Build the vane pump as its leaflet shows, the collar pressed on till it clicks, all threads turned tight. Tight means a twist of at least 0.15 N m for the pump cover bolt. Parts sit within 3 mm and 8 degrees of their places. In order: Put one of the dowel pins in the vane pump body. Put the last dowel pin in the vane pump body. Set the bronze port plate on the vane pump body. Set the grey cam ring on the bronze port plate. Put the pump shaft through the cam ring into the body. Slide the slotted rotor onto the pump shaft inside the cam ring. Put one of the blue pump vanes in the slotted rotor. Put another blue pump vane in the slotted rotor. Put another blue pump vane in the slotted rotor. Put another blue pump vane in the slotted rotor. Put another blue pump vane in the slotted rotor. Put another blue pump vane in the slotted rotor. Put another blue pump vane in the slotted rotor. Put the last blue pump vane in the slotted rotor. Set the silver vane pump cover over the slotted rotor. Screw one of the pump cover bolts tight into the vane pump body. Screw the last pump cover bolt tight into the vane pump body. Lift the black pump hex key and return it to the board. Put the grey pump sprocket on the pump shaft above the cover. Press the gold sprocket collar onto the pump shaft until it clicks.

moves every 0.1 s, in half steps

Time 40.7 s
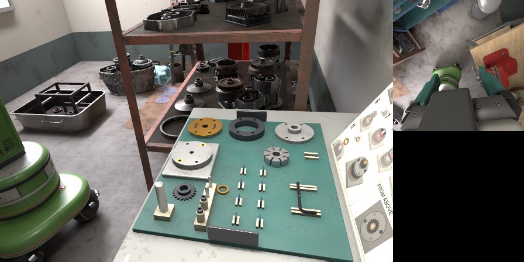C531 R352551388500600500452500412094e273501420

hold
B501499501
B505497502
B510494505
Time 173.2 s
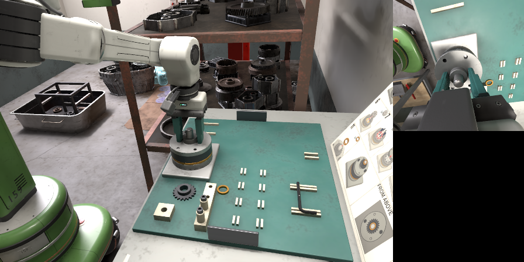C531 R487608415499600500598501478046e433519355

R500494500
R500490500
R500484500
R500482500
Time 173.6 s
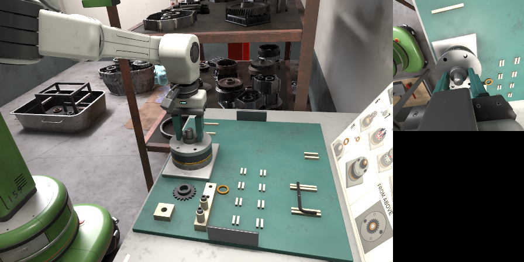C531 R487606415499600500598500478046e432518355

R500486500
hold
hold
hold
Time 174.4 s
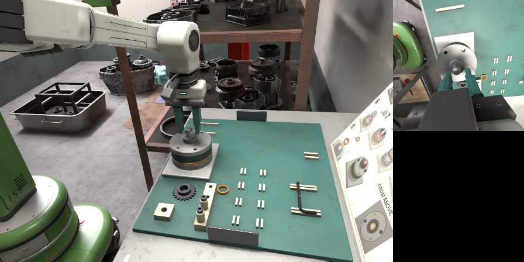C531 R488599411500600500599500487029e429513355

R513488412500444500500e449490484
R517504390500436500500e447510480
R517518381500432500500e455518483
R517524381500432500500e463522485
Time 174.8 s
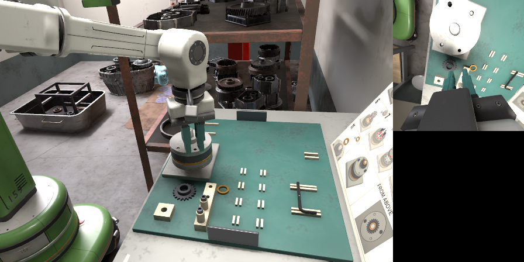C531 R491600388499600500595501533019e419514352

R516528383499432498500e471526488
R515530391499436498500
R512534415500446500500
R509540444500458500500
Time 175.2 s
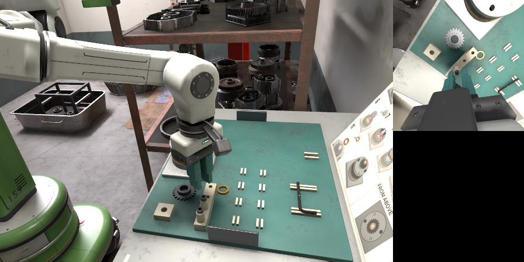C531 R495607368499600501573500568019e415520349

R504538473499476498500
R503530492
R500522500
R500518500
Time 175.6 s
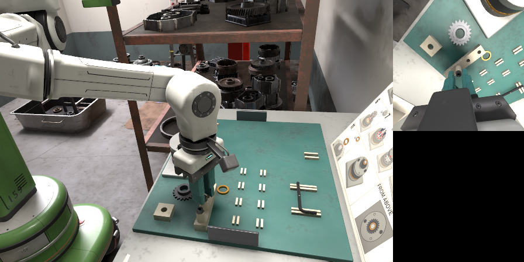C531 R495614366500600500568500573019e415526349

R500510500
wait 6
R500500500500500500480
hold
hold
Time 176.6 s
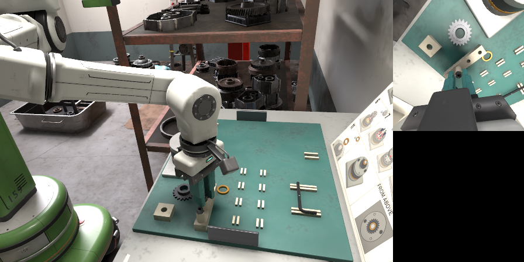C531 R495615366500600500568500573019e416527349

hold
hold
hold
R498494501e501486502
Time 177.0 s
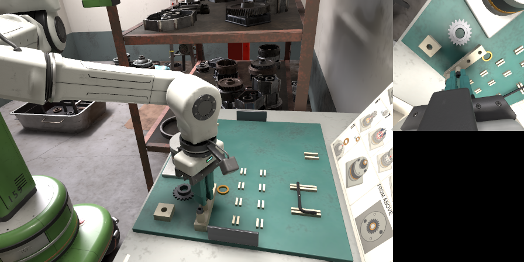C531 R495615366500600500568500573011e416527349

R498486501e501484502
R500474500
R500464500
R500456500
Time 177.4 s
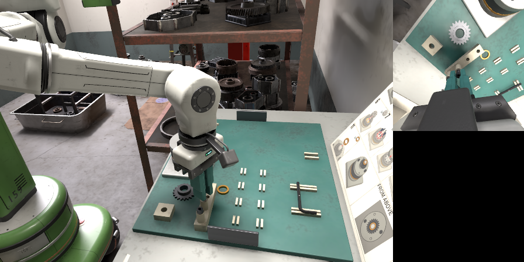C531 R495610366500600500568500573011e415523349

R500456500
R499454512500484500500
R496452531500460500500e501468506
R493454556498434501500e504468507
